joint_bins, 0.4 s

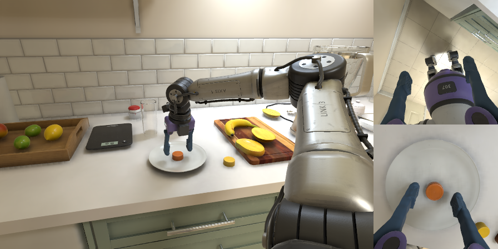R joints -18 110 9 95 -81 70 -133, 455 -575 47, 17 -13 -98, -61 -79 0, 64. L joints 129 7 -98 74 -52 98 -113, 446 -3 259, 0 0 -100, 0 -100 0, 100. Torso joints 177. Camera 91 -77 393, 51 -77 -39, -83 -55 0

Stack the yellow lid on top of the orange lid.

218 105 77 139 112 167 118 162 128 128 128 128 128 128 128 255 128
